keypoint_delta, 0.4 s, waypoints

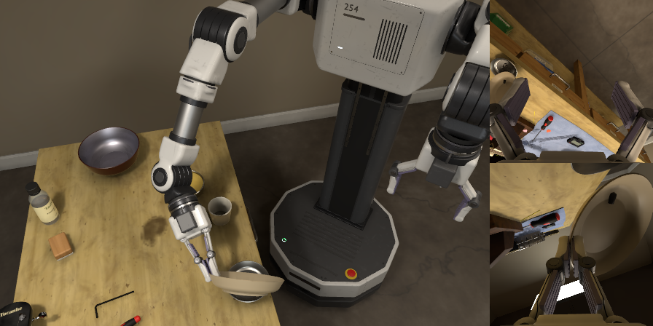R -73 740 397, 40 44 -80, 91 -28 30, 2. L 294 533 414, 0 100 0, 85 0 -53, 96. Camera 850, -1 73 69, 100 1 0

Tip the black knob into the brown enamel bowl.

R427459555497526516489526511 L500500501499499500499499500
